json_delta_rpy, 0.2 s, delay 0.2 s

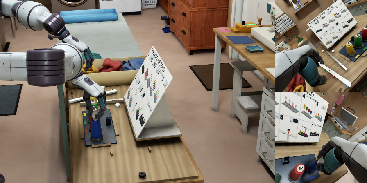R 615 -119 149, 0 0 -100, 77 -64 -1, 16, tips 22 38 153, 34 73 154, 8 77 154. L 569 328 191, 1 0 -100, -98 21 -1, 46, tips 21 -25 153, 34 -91 155, 9 -91 155. Base. Camera 563 -1747 971, 13 90 -41, 99 -15 -2

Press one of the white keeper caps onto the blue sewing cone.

{"right": {"position": {"x": 0.0, "y": 0.0, "z": -0.7}, "grip": 0.00}}
